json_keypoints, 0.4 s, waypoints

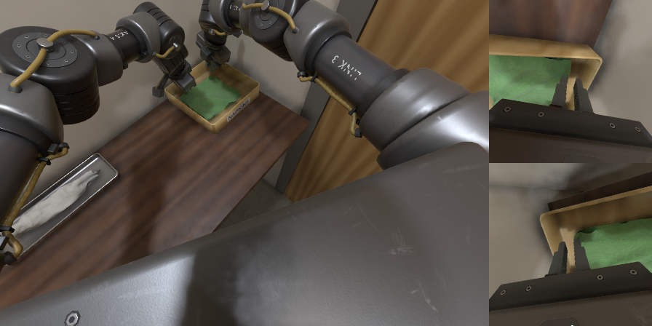R 788 -134 69, 36 13 -93, -81 -46 -37, 14. L 720 -15 69, 43 -3 -90, 81 46 37, 14. Base. Camera 110 -22 603, 43 -16 -89, -34 -94 0
{"right": {"points": [745.4, -149.9, 180.3, 801.6, -126.2, 75.6, 774.4, -141.7, 62.9]}, "left": {"points": [668.3, -11.2, 177.6, 733.3, -6.8, 75.4, 705.9, -22.3, 62.9]}, "base": [0.0, 0.0, 0.000]}

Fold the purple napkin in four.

{"right": {"points": [735.7, -154.6, 218.4, 787.5, -133.8, 110.8, 759.8, -149.7, 99.7]}, "left": {"points": [657.6, -14.3, 214.7, 719.2, -12.8, 110.3, 691.4, -28.7, 99.2]}, "base": [0.0, 0.0, -0.001]}
